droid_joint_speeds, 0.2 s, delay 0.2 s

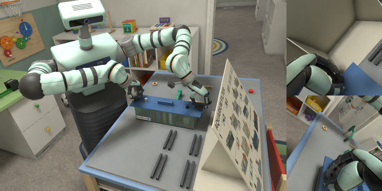R joints 118 42 -82 109 123 -54 1, 423 89 858, 0 -1 -100, -19 98 -1, 19, tips 13 23 104, 20 55 105, 5 55 104. L joints 112 68 -88 95 94 -94 116, 666 256 858, -1 0 -100, -85 -52 1, 18, tips 13 -24 104, 20 -54 105, 5 -55 105. Torso joints 97. Base. Camera 1160 -258 1364, -75 40 -52, 52 84 -11

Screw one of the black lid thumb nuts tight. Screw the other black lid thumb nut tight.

[0.58, -0.28, -0.34, 0.39, -1.21, -0.80, 3.59, 0.94, 0.000, 0.000, 0.000, 0.000, 0.000, 0.000, 0.000, 0.000, 0.000, -0.42, 0.21, 0.45, -0.29, 0.77, 1.02, -3.01, 0.96, 0.000, 0.000, 0.000, 0.000, 0.000, 0.000, 0.000, 0.000, 0.000, -0.002, 0.000, 0.000, 0.00]
